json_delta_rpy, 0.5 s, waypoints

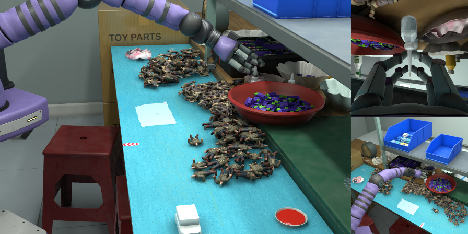R 682 579 93, 80 33 -50, -38 92 0, 5, tips 18 -10 147, 18 11 147, -18 7 146, -18 -7 146. Camera 1330 -744 520, -55 75 -38, 81 59 1

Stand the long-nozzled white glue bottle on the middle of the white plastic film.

{"arm": {"position": {"x": -14.5, "y": 2.2, "z": 36.5}, "rotation": {"roll": 0.1, "pitch": 0.1, "yaw": -0.6}, "grip": 0.00, "thumb": {"thumb_x": 0.0, "thumb_y": 5.6, "thumb_z": -1.9}, "index": {"index_x": 0.0, "index_y": -8.8, "index_z": -3.5}, "middle": {"middle_x": 0.0, "middle_y": -4.6, "middle_z": -2.3}, "ring": {"ring_x": 0.0, "ring_y": 5.2, "ring_z": -2.3}}}
